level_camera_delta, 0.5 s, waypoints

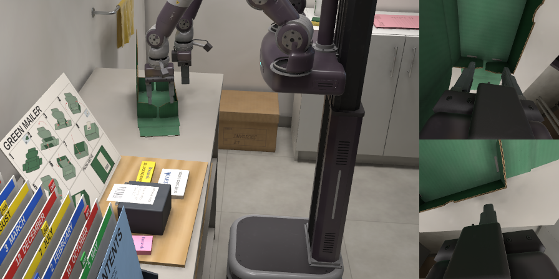R -70 819 1955, 4 100 -1, -3 1 100, 0. L -146 810 1766, 3 100 2, 100 -3 9, 62. Base. Camera 881, 1 48 88, 100 -2 0

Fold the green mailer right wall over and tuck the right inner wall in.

R461508607501494507500 L503511501500499500501 B500500500
